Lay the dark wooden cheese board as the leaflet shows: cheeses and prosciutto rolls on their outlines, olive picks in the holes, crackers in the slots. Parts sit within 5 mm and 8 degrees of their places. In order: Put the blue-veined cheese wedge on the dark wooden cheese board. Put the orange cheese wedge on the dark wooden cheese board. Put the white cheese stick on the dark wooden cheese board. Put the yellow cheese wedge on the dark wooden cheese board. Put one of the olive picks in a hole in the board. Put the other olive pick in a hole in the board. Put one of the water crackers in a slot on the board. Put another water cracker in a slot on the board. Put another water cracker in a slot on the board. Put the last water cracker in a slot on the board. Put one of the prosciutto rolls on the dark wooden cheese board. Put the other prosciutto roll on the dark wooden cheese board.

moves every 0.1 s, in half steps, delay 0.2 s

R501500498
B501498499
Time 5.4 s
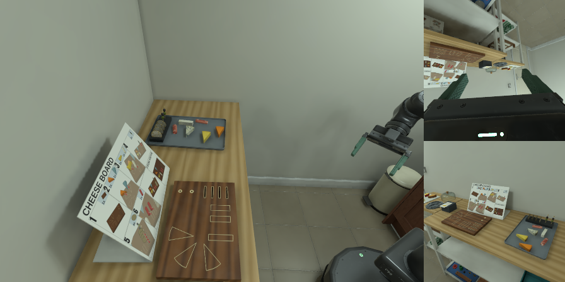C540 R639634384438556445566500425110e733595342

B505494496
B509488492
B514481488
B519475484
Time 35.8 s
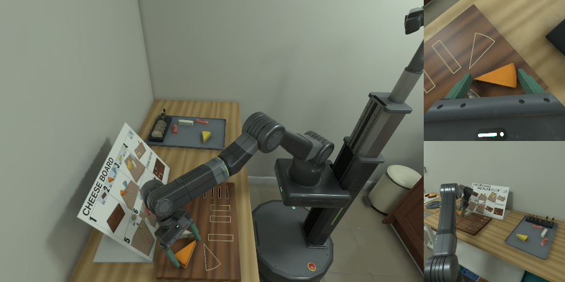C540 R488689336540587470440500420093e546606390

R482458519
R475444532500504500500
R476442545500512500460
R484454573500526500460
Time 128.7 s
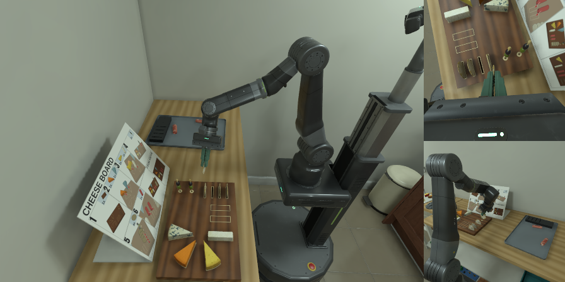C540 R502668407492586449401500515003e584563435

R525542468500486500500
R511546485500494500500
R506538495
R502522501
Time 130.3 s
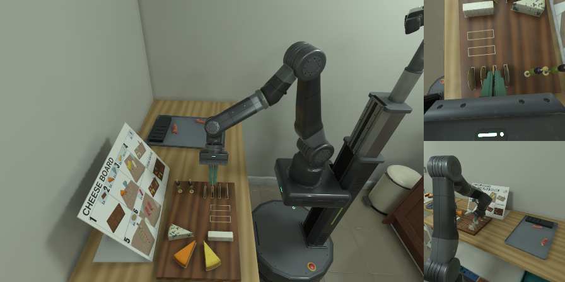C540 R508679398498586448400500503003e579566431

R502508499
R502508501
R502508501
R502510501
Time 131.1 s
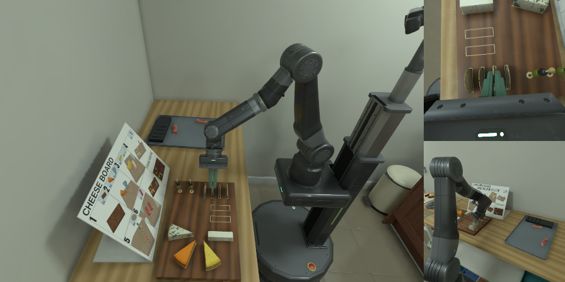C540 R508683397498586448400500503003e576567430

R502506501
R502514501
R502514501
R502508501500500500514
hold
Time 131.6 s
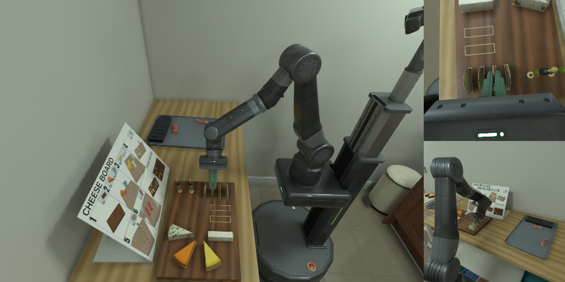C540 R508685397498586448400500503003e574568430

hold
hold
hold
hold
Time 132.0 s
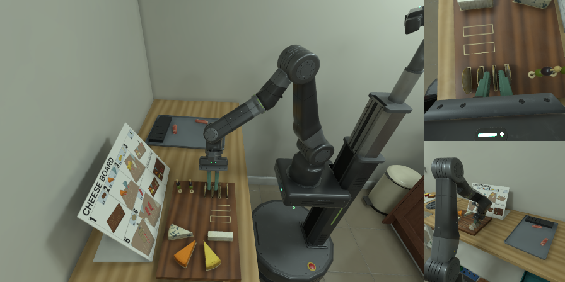C540 R508686397498586448400500503017e574568430

R502480513
R503460526
R503446545500504500500
R500444561500512500525
R498456583500526500500
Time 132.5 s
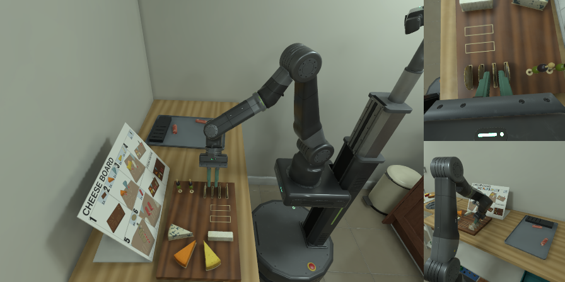C540 R508680401498586448400500503017e579565433

R497476606500540500500
R495488620500550500500
R496492624502554501500
R495494626502556501500
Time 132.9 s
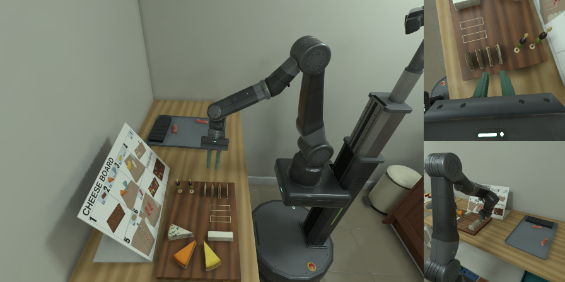C540 R507673418489586449402500522034e586563438

R496496629502556499500
R496498630502556499500
R496500630502556501500
R496500630500556500500
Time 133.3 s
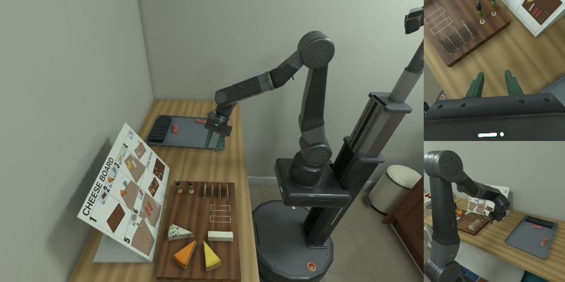C540 R506671449467586460423500564042e592561447

R496502630501556498500
R498504631502554499500
R498504631502556501500
R497504633502556501500
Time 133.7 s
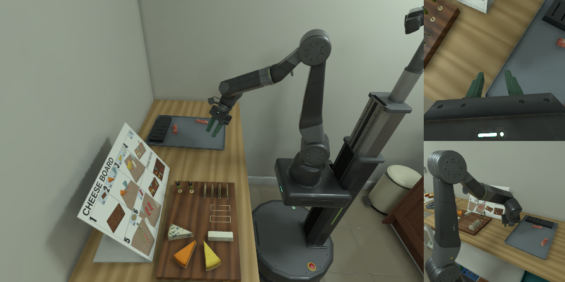C540 R505672474456586475451501587042e593561451

R498504631502556499500
R501504628502556499500
R499506621502552501500
R494516603502542501500
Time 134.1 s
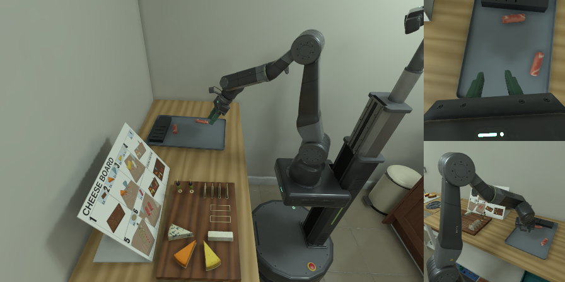C540 R505672503450586495491500600042e589563459

R489526578502532501500
R484530545502520501500
R483530520
R488518505
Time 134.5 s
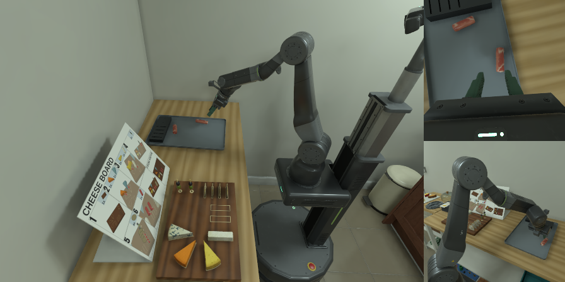C540 R504677527451586512525500597042e581568468

hold
hold
hold
hold
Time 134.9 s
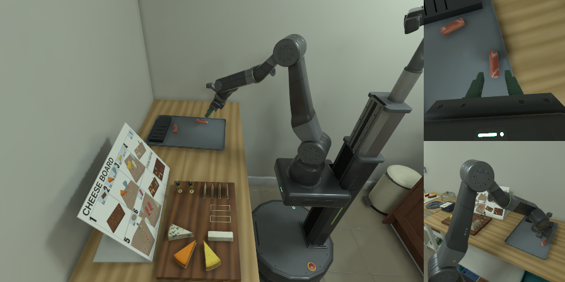C540 R501680529451586513526500596042e579569469

hold
R501498496
hold
R501498496
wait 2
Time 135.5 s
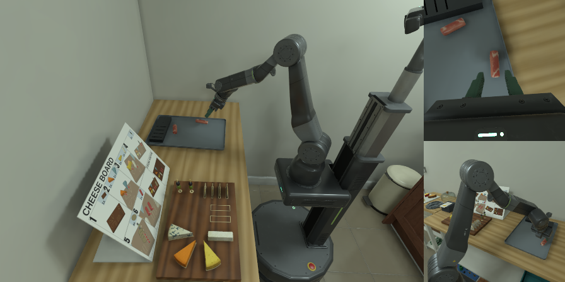C540 R501680529451586514526500597042e579569469

hold
R493512502
R482524503
R478534504500502500500
R479534506500502500500
R482534505
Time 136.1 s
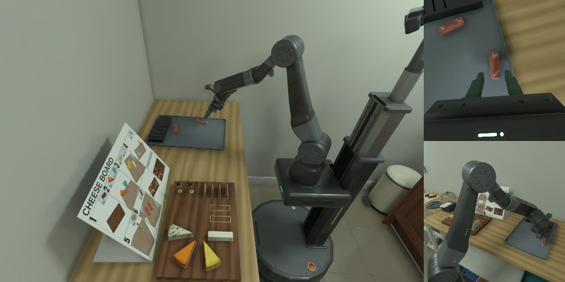C540 R499684529451586514526500596042e575572471

R482532503
R484528504
R489522503
R496512501
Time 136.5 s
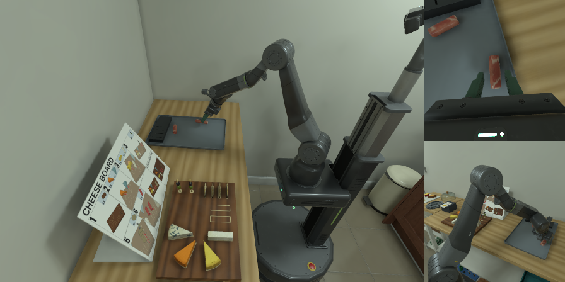C540 R494692531452587514527500596042e569577475

hold
hold
R501496498500500500479
hold
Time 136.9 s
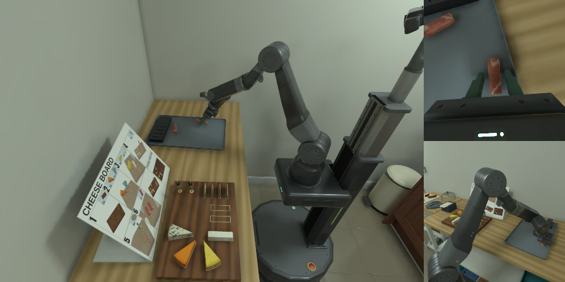C540 R493694531452586514527500596042e567578475

hold
hold
hold
hold
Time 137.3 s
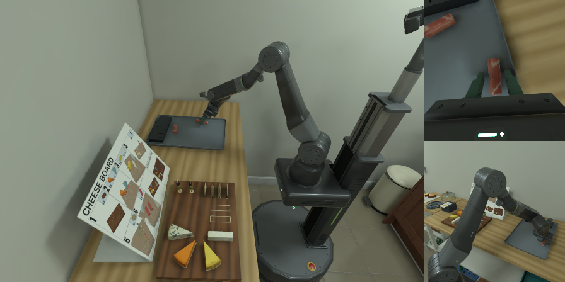C540 R493694531452587514527500596036e567578475

hold
hold
R501474496500500500497
R501452490
R505446464500498500500
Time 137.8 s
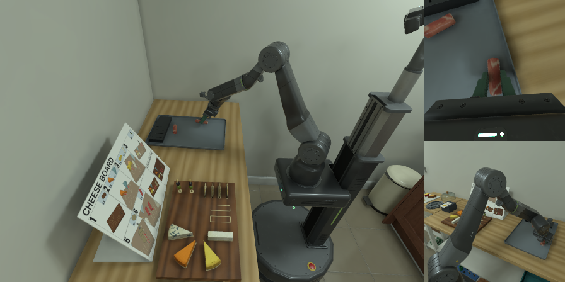C540 R493694531452587513527500596024e568577475

R509454436500496500500
R514466406500496500500
R519480384500496500500
R519488376500494500500
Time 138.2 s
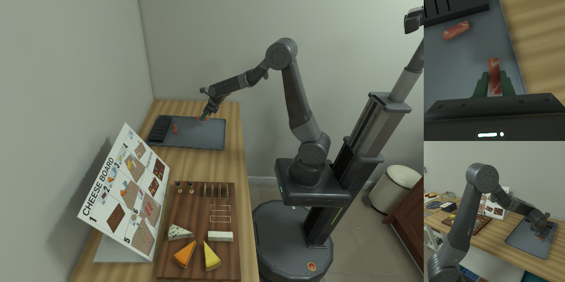C540 R493684524452587513526500597024e573572468

R519488376500494500500
R517486377500494500500
R517488376500494500500
R519488376500494500500
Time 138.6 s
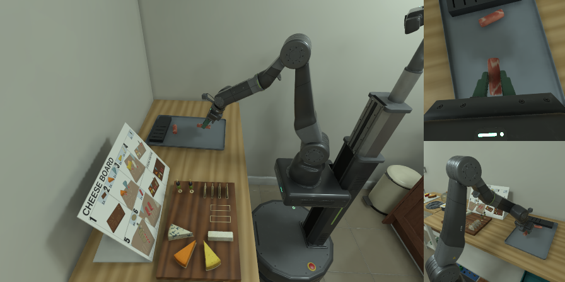C540 R497681498451587511522500598024e581565455

R518488378498494499500
R518490378498494501500
R519492376
R519490376500494500500
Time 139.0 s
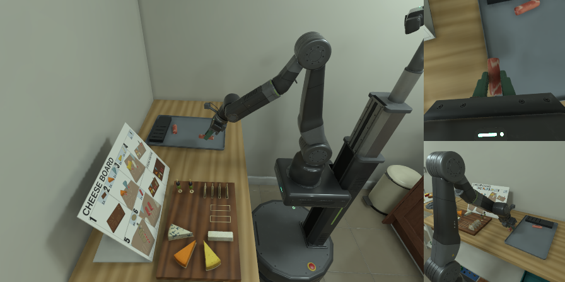C540 R501678471451587510518499598024e590561443

R518490378500494500500
R518492378498494499500
R517494376498494499500
R517494377498494499500
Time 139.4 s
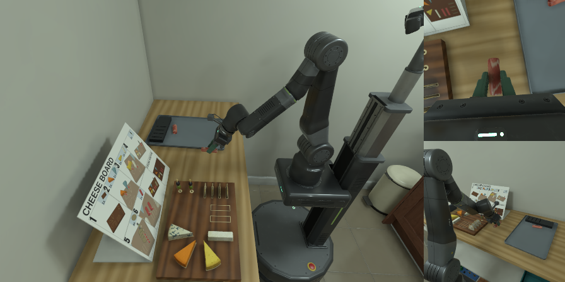C540 R504676444450586508514499599024e597559436

R518494378498494499500
R517494377498494499500
R517494377498494499500
R517496377498494499500
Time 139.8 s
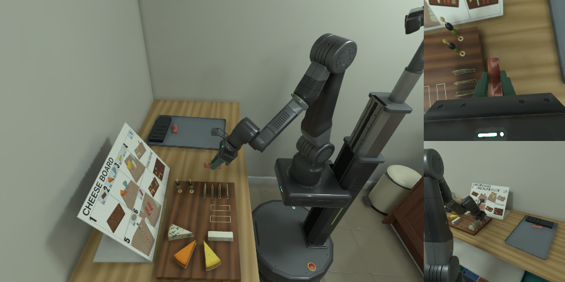C540 R509675414450586506510499600024e600559428

R517496377498494499500
R516494379498494499500
R516496386
R514508408500496500500
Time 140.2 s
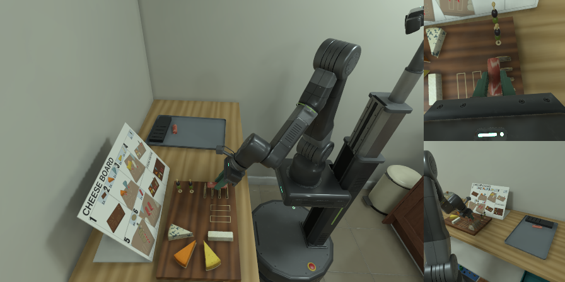C540 R513674386450586503505500600024e599561419

R508522433500496500500
R505532464
R502532488
R500520500
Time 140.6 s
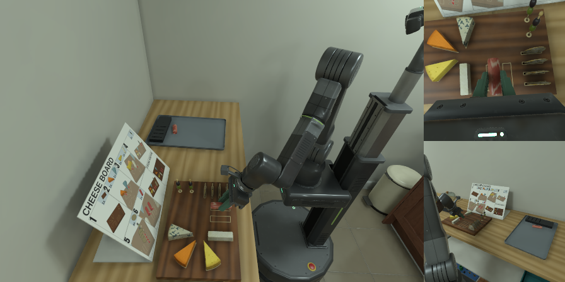C540 R515677368450586502503499600024e595565409

hold
R501500502
hold
hold
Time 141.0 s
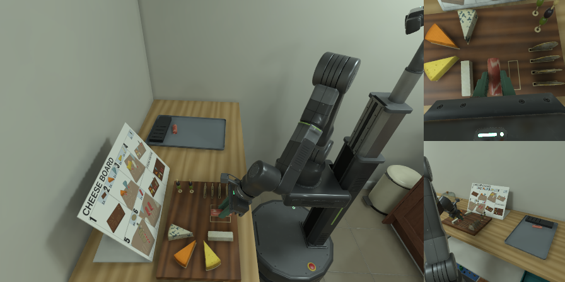C540 R515680367450586502503500600024e594565407

hold
R501498504
R500498506
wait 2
R501514502
R501526502
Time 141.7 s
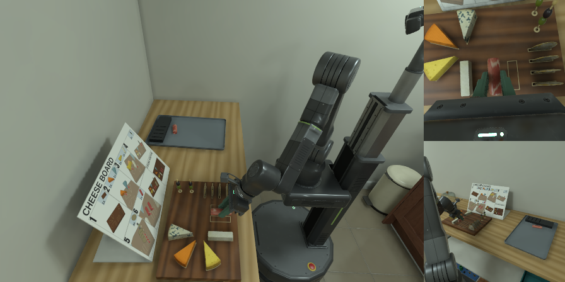C540 R515680368450586502503500600024e594565408

R499530502
R499526502
R501524502
R501520502498500499516
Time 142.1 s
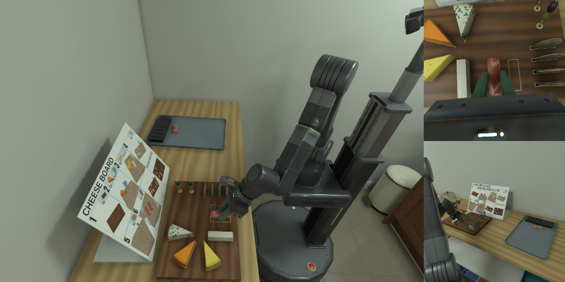C540 R515686368450586502503499600024e591567405

R502512501
hold
hold
hold
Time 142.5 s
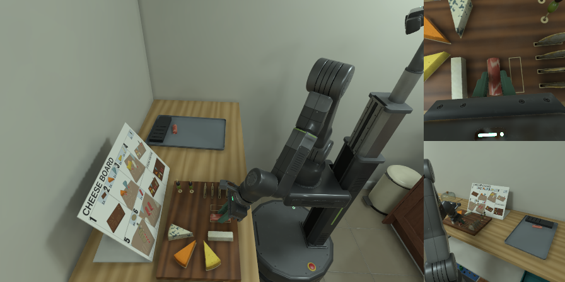C540 R515690368450587501503500600040e589568403

hold
R512478502
R524458505
R527442521500506500500
R517438541500512500503
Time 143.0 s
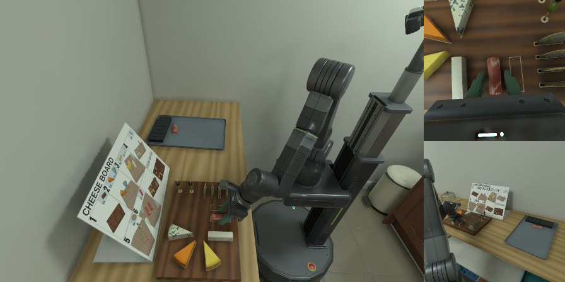C540 R516687368450587501503500600040e593566406

R490456566500520500500
R462480591500526500500
R448492601502530501500
R450492602502532501500
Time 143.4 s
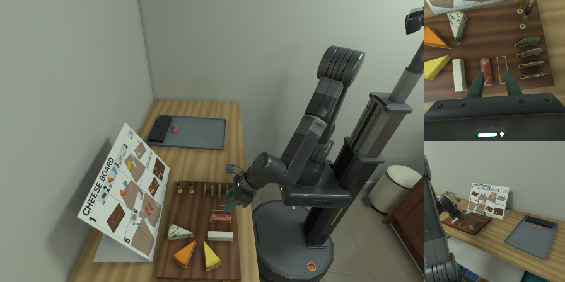C540 R518676376450586505511501599040e598562414

R450492602500532500500
R449492604500530500500
R448494603501530502500
R450494602501532502500
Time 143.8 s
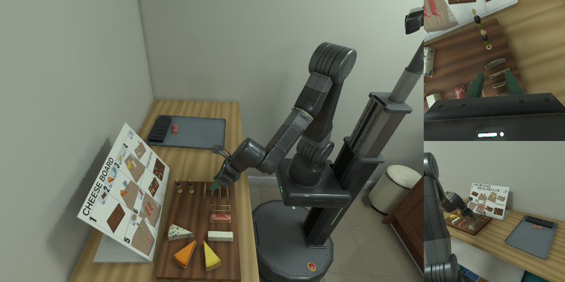C540 R506675401454587518537500593043e593562420

R450494602502532501500
R450496602502530501500
R450496602502530501500
R450496602502530501500
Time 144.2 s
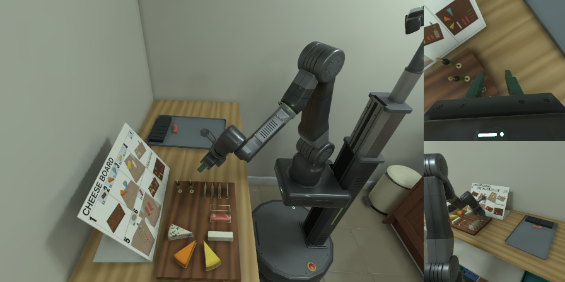C540 R495674423459587529557500582043e585564425

R451498600501530502500
R451498600501532502500
R451498600502532501500
R451500600502530501500
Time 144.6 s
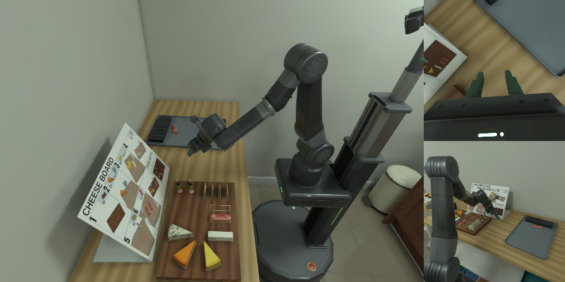C540 R484673445466586537574500567043e575568429

R453500601501530502500
R453498601501530502500
R453500601502530501500
R453500599502530501500
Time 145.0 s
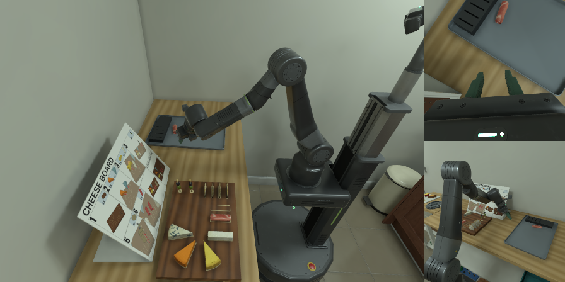C540 R473673467476586544588500548043e562574436

R453500599502530501500
R454502595502530501500
R462512584500524500500
R473520569499518502500
